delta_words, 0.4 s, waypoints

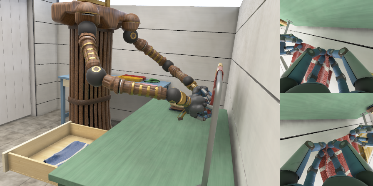R 427 357 1211, 84 38 38, 15 -84 53, 12, tips 0 -16 179, 20 0 179, 0 16 180, -17 0 179. L 499 364 1412, 40 39 -83, 22 84 50, 15, tips 0 17 179, 16 0 179, 0 -18 179, -19 0 179. Base. Camera 1343, 2 22 98, 100 -7 0

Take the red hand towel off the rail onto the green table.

R up 1 tipaway 0 close 12t500511494i484500491m500482490r517500491 L up 1 near 1 close 14t500488494i482500491m500518491r517500492 B500500500
